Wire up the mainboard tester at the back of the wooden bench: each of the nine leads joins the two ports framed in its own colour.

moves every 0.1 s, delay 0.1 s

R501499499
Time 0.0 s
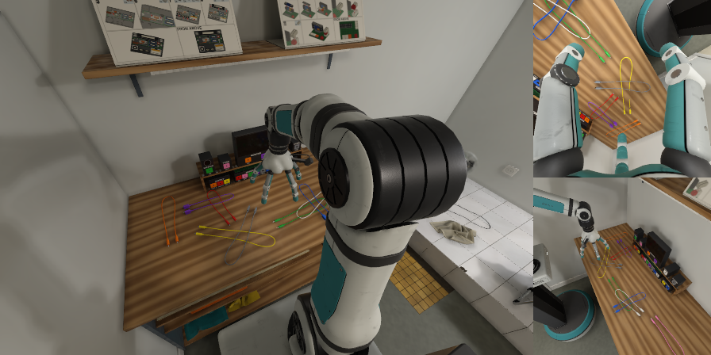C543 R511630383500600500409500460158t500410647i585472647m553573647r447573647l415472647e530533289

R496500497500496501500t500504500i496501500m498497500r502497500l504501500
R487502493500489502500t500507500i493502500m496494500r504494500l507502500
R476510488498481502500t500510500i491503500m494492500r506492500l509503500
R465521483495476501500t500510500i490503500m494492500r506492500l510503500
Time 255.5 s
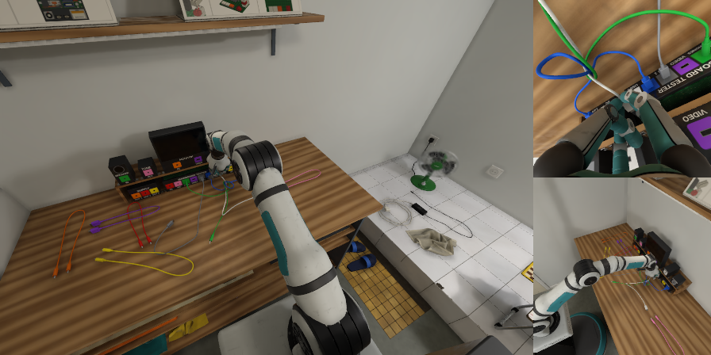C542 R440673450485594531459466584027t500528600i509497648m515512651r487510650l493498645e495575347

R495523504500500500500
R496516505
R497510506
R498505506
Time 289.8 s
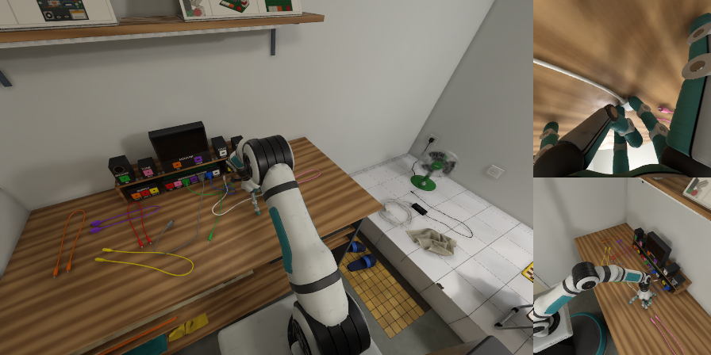C542 R492690430537592511589462526027t500528600i612464630m514512650r486511650l389464630e501572347

R501484499r513497497
R501489499m487496496r512498498
Rm487495495
R501499500
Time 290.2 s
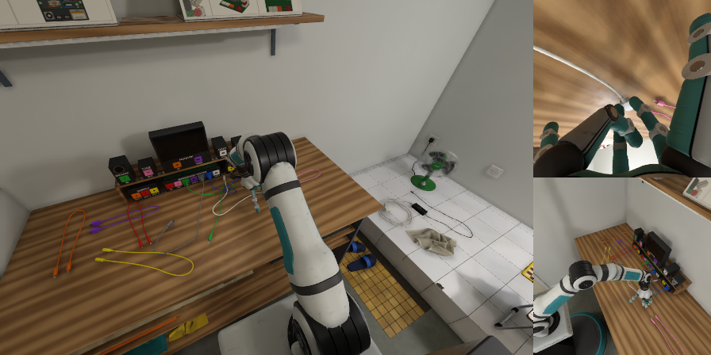C542 R492685429537592511589462526026t500528600i612464630m514513651r486509651l389464630e502569346

Rm487494494r512498497
hold
hold
hold
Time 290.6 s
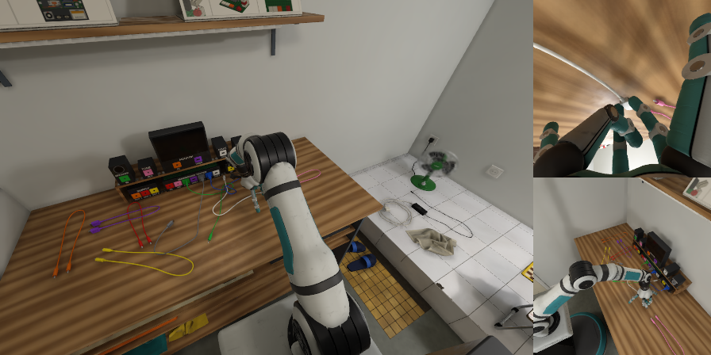C542 R492685429537592511589462526026t500528600i612464630m513511650r486509651l389464630e502569346

hold
Rr513497496l501500500
Ri490503507r513495496l514504510
Ri478507515r513494495l524508515
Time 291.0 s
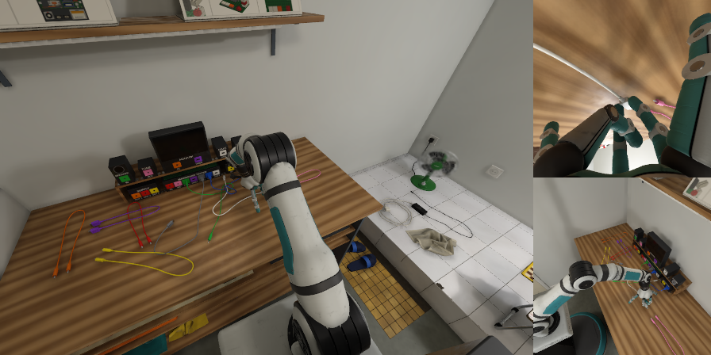C542 R492685429537592511589462526026t500528600i612464630m513511650r486509651l389464630e502569346

Ri476508515r514494495l524508514
Ri475508512l526508511
Ri474508509r514496496l526509508
Ri475508507l522507506
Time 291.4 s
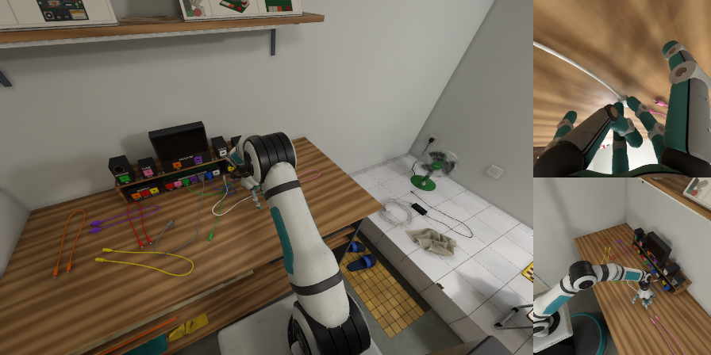C542 R492685429537592511589462526022t500528600i584473646m511509649r488506651l419473646e502569346

Ri478507505m491497496l519506505
Ri480506504r512496496l517505504
Ri481506503l517506503
Ri482506502r512497497l518506502
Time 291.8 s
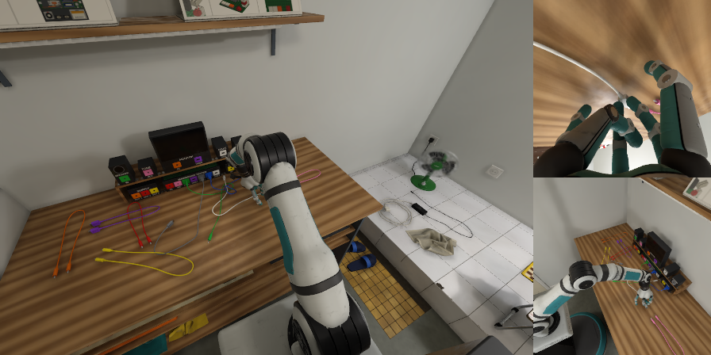C542 R492685429537592511589462526021t500528600i558481653m511509648r488505651l442481653e502569346

Ri481506501l519506501
hold
hold
Ri494502497r512496496l506502497
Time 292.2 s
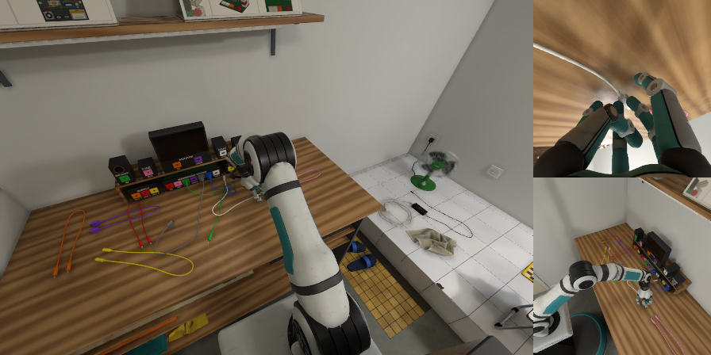C542 R492685429537592511589462526020t500528600i539487654m511508648r489504651l461487654e502569346

Ri480507496r512495495l520507496
Rr513494495
Ri484505497l516505497
Ri483505495r512497496l517505495
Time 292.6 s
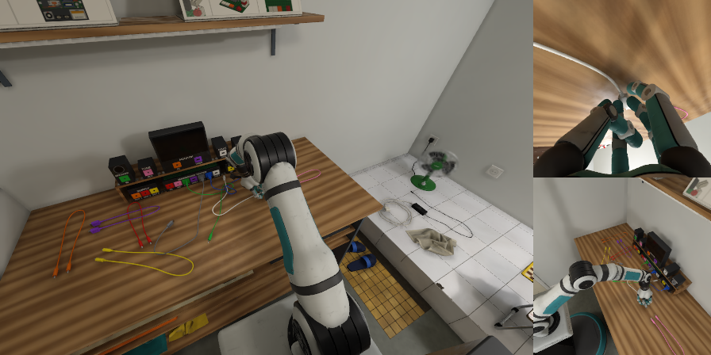C542 R492685429537592511589462526019t500528600i522493651m512509648r490501650l478493651e502569346

Rm490495495r510499498
Ri489504496m491495495r510497496
hold
hold
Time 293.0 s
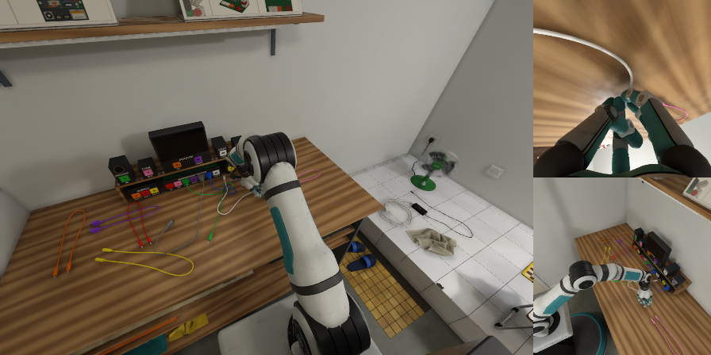C542 R492685429537592511589462526017t500529599i510497648m509514649r498495646l485493650e502569346

hold
hold
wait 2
R501501499500492500500
R501503499500484500500
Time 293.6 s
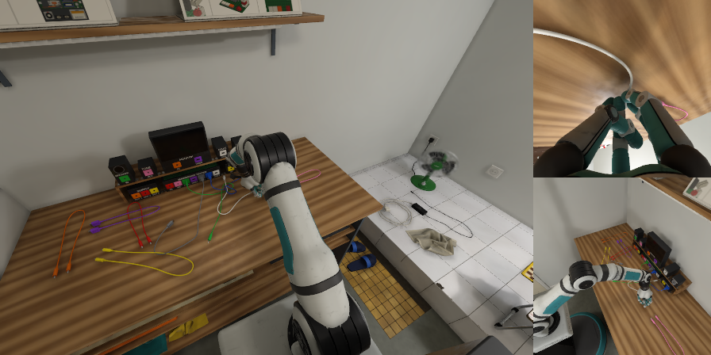C542 R492685429537592511589462526018t500529599i510497648m509514649r498495646l485493650e502569346

R501504499500482500500
R501506499500482500500
R502507499500481500500
R502506499500481501500
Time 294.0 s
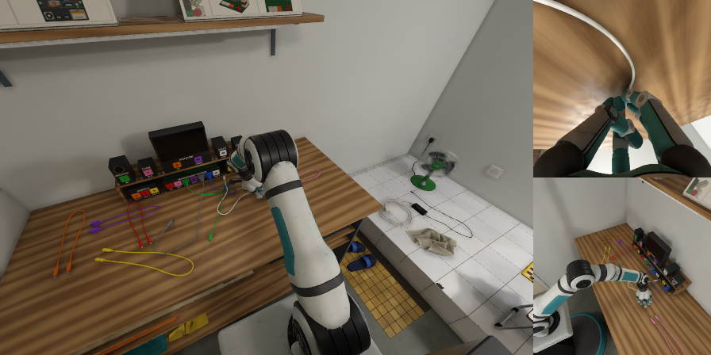C542 R492687430534592518581462544018t500528599i510497648m509514649r498495646l485493650e503566344

R501505498500482501500i497500499
R502505498500482500500
R502506499500483500500
R502506499500489500500l512505494
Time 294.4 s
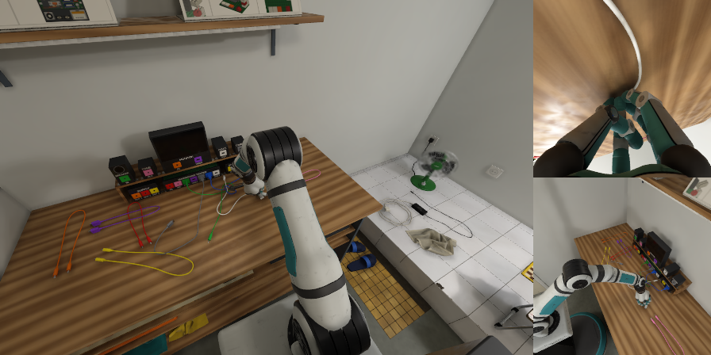C543 R487692423527592527566462564013t500529599i511498648m504510646r498496646l485494650e500566335

Rl511505495
R501500500500500500500
Ri496500498l510504495
R501500500l511505494
